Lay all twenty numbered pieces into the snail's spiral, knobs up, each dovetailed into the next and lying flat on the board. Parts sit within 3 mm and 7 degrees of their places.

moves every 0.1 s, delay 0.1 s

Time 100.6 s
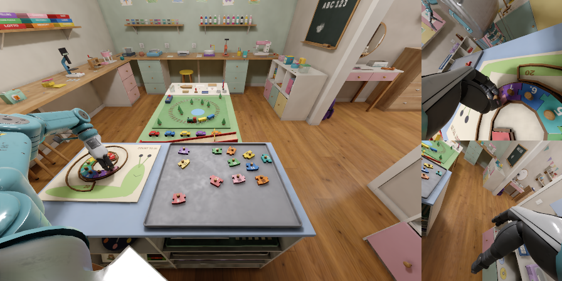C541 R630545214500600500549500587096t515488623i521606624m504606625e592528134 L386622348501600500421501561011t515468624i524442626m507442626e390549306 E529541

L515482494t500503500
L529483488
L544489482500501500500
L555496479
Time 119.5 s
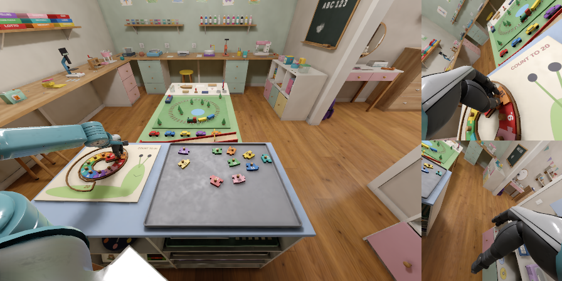C541 R630545214500600500549500587096t515488623i521606624m504606625e592528134 L390622366488599497532501405003t515464624i524444625m507447625e376542284 E529541

L500501500502500496500
L499502500502500495500
L498503499502500494500
L498505499502500495500
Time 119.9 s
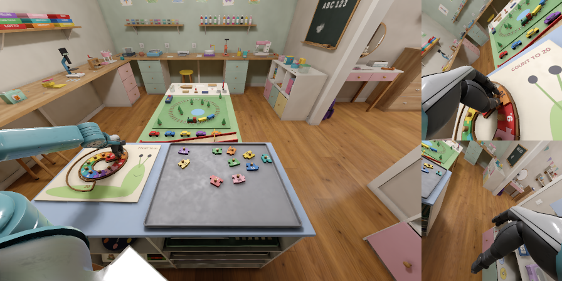C541 R630545214500600500549500587096t515488623i521606624m504606625e592528134 L389622366493600500533502405003t515464624i524444625m507448625e375542282 E529541

L498505499
hold
L500501500
hold
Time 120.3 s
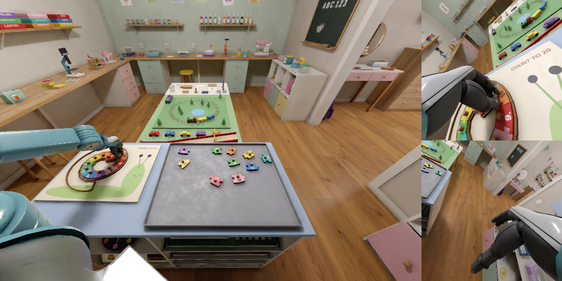C541 R630545214500600500549500587096t515488623i521606624m504606625e592528134 L389624366498600501533502406003t515464624i524444625m507448625e375542281 E529541

hold
L500500500t500497499i500502499
L500499500t500501500i500501500m500501500
Li500499500m500499500
L500499500t500502500i499498500m500498500
L500498500t500502500i500498500m500497500
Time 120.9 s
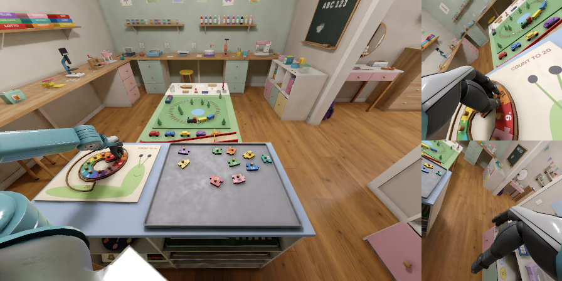C541 R630545214500600500549500587096t515488623i521606624m504606625e592528134 L389624366498600501533502406005t515466624i524443626m507447625e375542281 E529541

L500496500t500503500i500497500m500496500
L500492500t500508500i500492500m500488500
L502487500t500506500
L512483499500502500500t500503500e498501494
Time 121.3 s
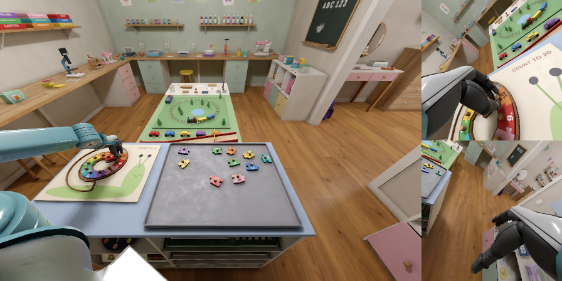C541 R630545214500600500549500587096t515488623i521606624m504606625e592528134 L389621366498600501533502406017t515471624i524438626m507439625e374542281 E529541

L525482497500505499500e499502497
L540488496500508499500e501502503
L551495495500510500500e504502511
L559500494499511500500
